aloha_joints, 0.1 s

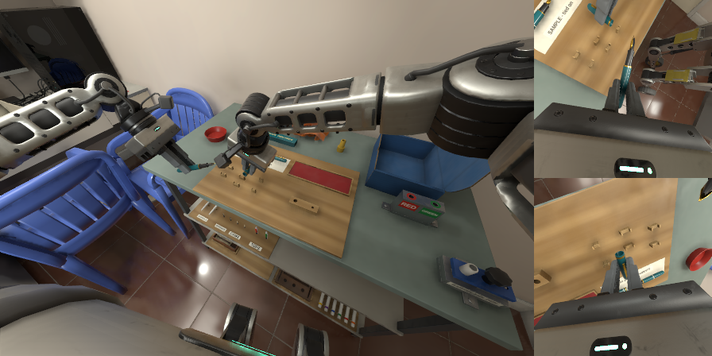R joints 100 -11 -112 72 -86 56 -79, 464 162 72, 25 22 -94, 26 92 28, 13. L joints 37 73 -32 102 -69 86 -61, 391 303 114, -2 -57 -82, -99 -8 8, 12. Torso joints 359. Base. Head 14 47. Camera 117 20 431, 66 17 -73, 25 -97 0
[0.643, 1.281, -0.556, 1.784, -1.205, 1.508, -1.073, 0.11, 1.745, -0.187, -1.947, 1.257, -1.510, 0.981, -1.376, 0.12, 0.359, 0.000, 0.000, 0.000, 0.251, 0.822]

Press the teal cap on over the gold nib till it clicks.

[0.716, 1.170, -0.615, 1.861, -1.280, 1.503, -0.726, 0.00, 1.787, -0.038, -1.972, 1.432, -1.578, 0.912, -1.260, 0.00, 0.359, 0.000, 0.000, 0.000, 0.253, 0.820]
